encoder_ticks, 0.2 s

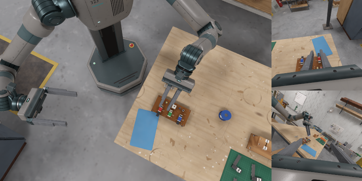R joints -10 53 36 126 122 -57 115, 476 -347 262, 56 83 -7, 77 -48 41, 128. L joints 58 29 -45 117 -119 81 15, 640 20 151, 42 -58 -70, -80 -60 2, 28. Torso joints 667. Camera 698 -160 949, -22 11 -97, 47 88 0
1930,2656,2454,3478,3442,1401,3358,128,2707,2377,1533,3374,698,2972,2221,28,667

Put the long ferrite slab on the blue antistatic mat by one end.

1930,2656,2454,3479,3442,1402,3358,128,2704,2333,1477,3307,665,2973,2187,28,667
